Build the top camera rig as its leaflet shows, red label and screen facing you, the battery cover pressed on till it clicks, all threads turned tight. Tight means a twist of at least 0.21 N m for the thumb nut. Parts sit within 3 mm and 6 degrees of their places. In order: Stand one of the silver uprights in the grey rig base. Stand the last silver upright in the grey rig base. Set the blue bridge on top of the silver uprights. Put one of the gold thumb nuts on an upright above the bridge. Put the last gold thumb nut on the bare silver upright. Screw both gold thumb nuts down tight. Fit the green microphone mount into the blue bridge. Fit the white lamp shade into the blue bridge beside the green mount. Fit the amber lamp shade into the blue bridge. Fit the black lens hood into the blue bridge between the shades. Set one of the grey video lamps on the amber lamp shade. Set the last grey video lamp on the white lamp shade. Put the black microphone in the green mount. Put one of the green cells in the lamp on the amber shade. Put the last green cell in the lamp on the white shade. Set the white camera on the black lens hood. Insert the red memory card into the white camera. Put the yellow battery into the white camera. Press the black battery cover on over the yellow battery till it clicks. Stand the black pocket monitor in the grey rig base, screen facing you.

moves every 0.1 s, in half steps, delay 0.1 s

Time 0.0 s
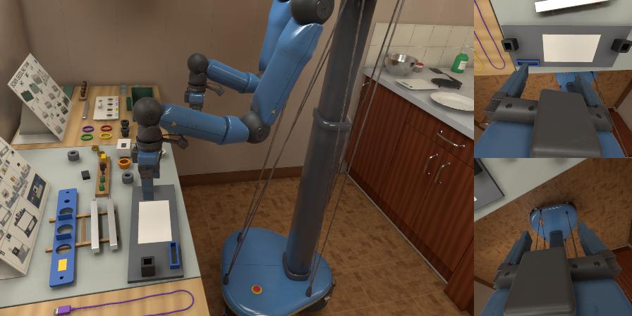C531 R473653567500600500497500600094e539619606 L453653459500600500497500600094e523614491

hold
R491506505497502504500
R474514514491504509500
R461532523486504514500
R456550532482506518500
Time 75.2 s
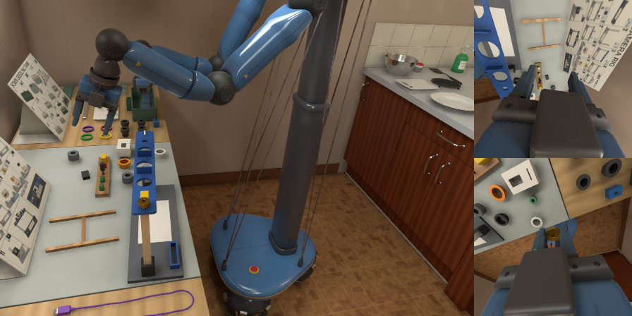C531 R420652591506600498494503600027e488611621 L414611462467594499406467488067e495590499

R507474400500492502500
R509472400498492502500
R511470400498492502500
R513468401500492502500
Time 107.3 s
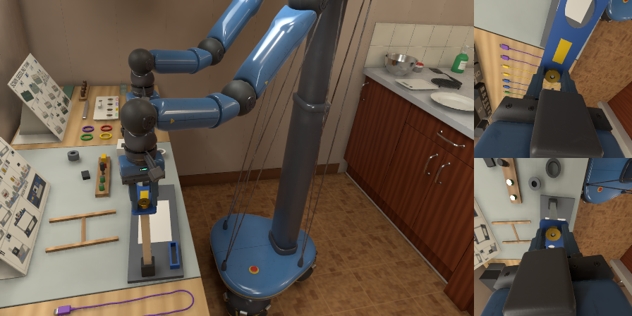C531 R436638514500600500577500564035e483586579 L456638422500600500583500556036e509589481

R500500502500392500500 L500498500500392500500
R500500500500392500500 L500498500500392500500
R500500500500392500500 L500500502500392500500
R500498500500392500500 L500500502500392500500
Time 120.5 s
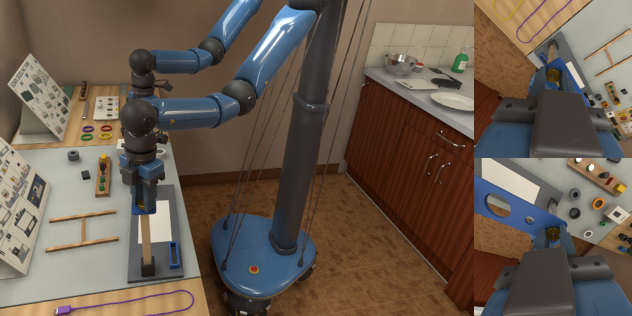C531 R436639515499600500437500578027e483586579 L456639422500600500426500568029e509589481

R502500500500606500500 L500500500500596500500
R502500500498606500500 L500500500500598500500
R502500500498606500500 L498500502500598500500
R502500500500606500500 L498500502500598502500
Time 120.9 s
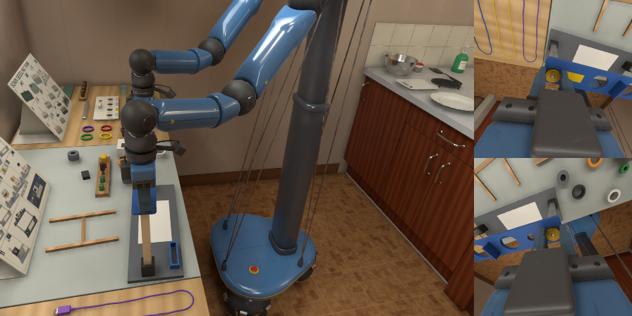C531 R436639515499600500512500599027e483586579 L456639422500600500490500600029e509589481

R502500500500606498500 L498500502500600502500
R502500500498608500500 L498500502500600500500
R500500500498602500500 L500500502500592500500
R500500500500564500490 L500498500500556500500
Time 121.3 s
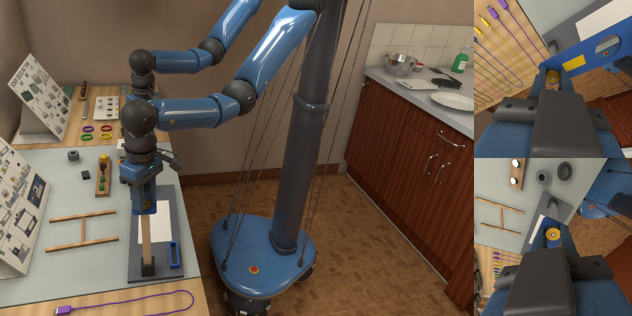C531 R436639515500600500578501563029e483586579 L456639422500600500559500581028e509589481

R500500500500524500490
R502500500500506500490 L500498500500504500500
L500498500500502500490
hold
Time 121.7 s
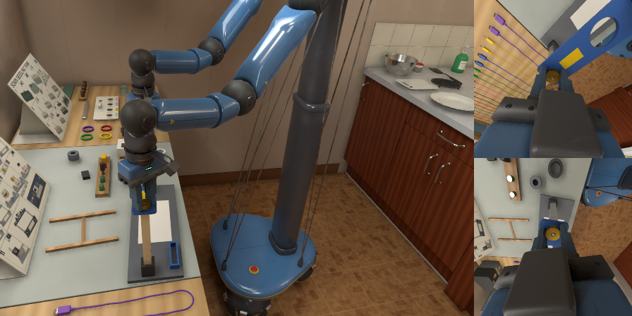C531 R436639515500600500584500554028e483586579 L456639422500600500565500576027e509589481

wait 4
R502500500500528500500 L500498500500530500500
R502500500500552500500 L500498500500554500500
R500500502500538500500 L500498500500542500500
R500500502500514500500
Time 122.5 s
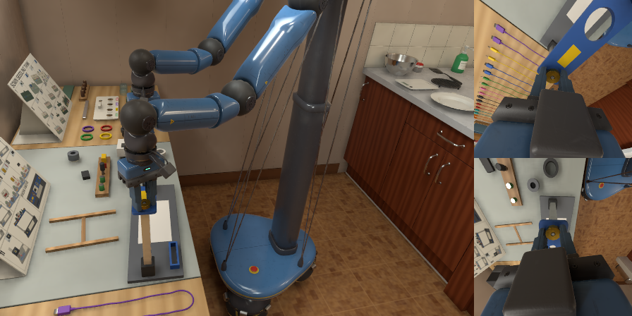C531 R436639514499600500594501534027e483586579 L456639422500600500580500560027e509589481

hold
hold
L500498500498532500500
L500498500498556502500
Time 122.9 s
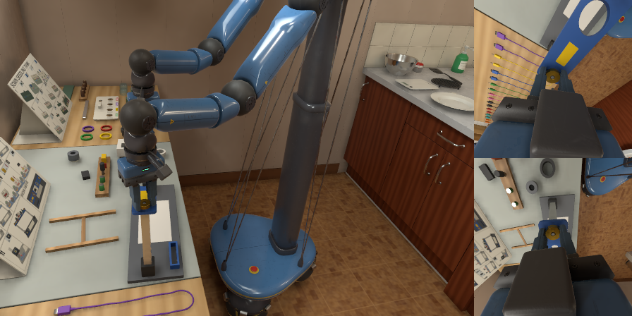C531 R436639514499600500595501532027e483586579 L456639422500600500584500555028e509589482

L500498500500542502490
L500500498500518500490
hold
L500500500
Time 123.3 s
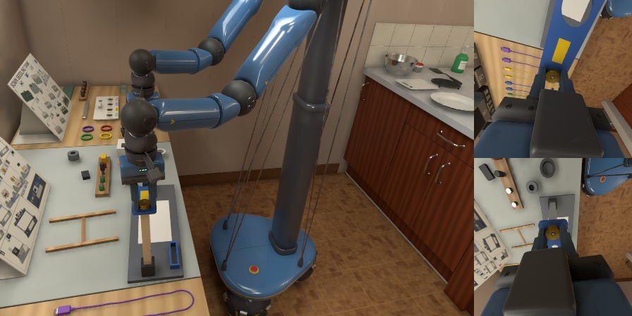C531 R436639514499600500595501532027e483586579 L456639422500600500595500533029e509589481

hold
hold
R500500502500502500513 L500500500500500500511
hold
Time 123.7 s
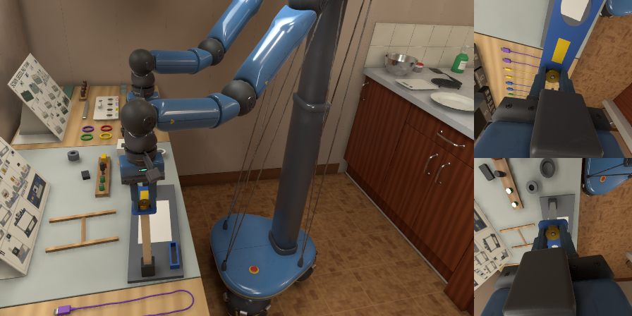C531 R436639514499600500595501531027e483586579 L456639422500600500595500533040e509589481

hold
hold
R500498502
hold
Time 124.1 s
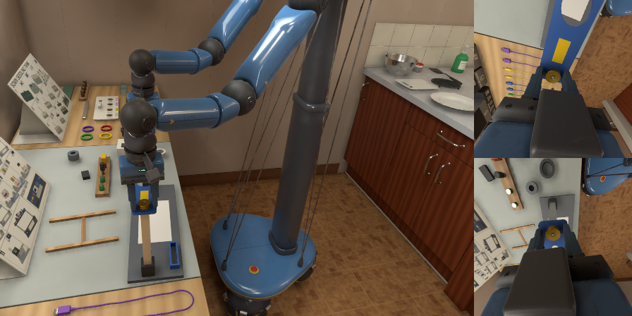C531 R436639515500600500595501531040e483586579 L456639422500600500595500532040e509589481

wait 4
R500500500
hold
hold
R498464502500498500500 L500466502
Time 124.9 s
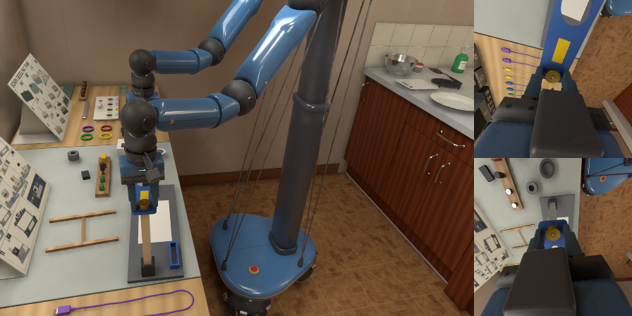C531 R436639514499600500595501531040e483586579 L456639422500600500595500533040e509589481

R495434511500494500504 L499440504498496502500
R484456532500482502500 L494450517491488509500
R475500554501470504500 L494478531488478514500
R472530564503464504500 L495492539488474516500
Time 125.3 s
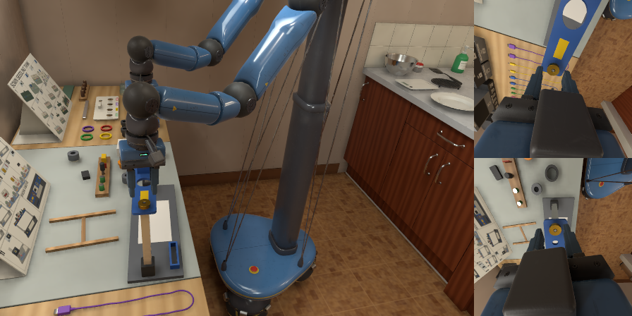C531 R433631521498600499590502543041e482589583 L455630425494600494591508541040e510593485

R472542566503462504500 L495498541488474518500
R474548566503464504500 L497500541490476515500
R478552565503464504500 L499500538493478511500
R482552565503464506500 L498500531495482507500
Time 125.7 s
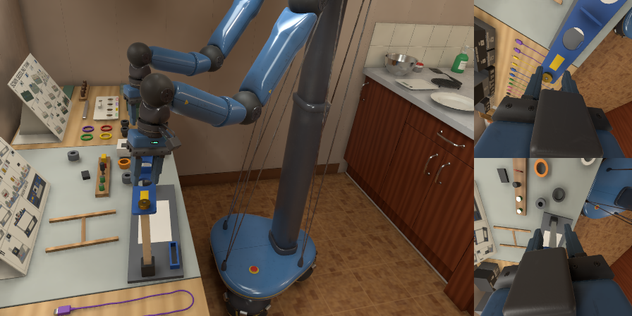C531 R427641535495600500575504567044e484597593 L454629434485598485580521556040e516602495

R484554565505464505500 L497502523496488503500
R484556567505464505500 L499500510498494502500
R485560569505464505500
R482562561505462505500
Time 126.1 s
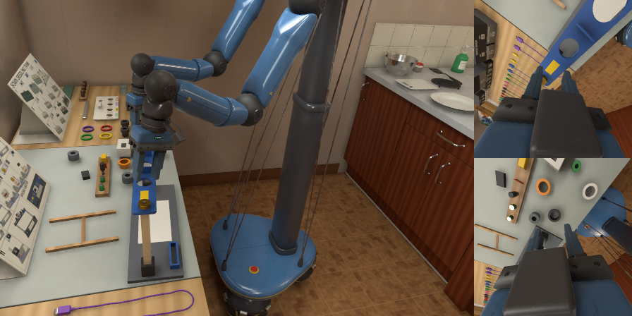C531 R423654550491600501553504585044e488605603 L454629437484597482576524560040e517604498

R477560553503462506500
R476552548501464504500
R477542541501464504500
R481536539501464506500
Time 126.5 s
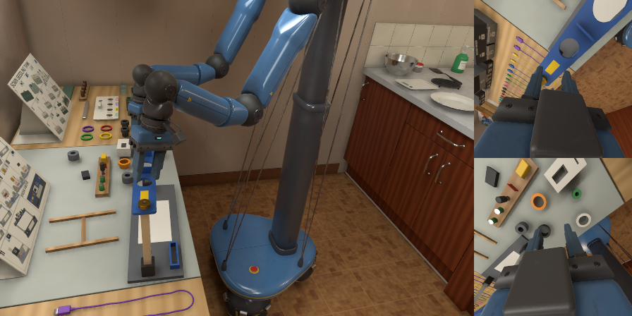C531 R418666560488599499527504596044e489608609 L454629437484597482577524560040e517604498

R485534540501464506500
R487536542501464506500
R487536542503464506500
R490538544503464506500
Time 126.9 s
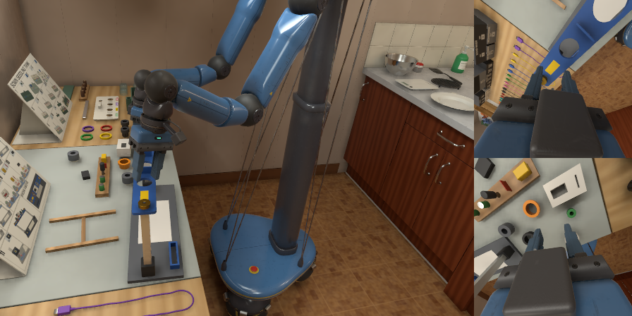C531 R415673568485599496503504600044e491610614 L454629437484597482577524560040e517604498

R491538541503466508500
R495540537503470508500
R496538531503474506500
R499538520503482504500
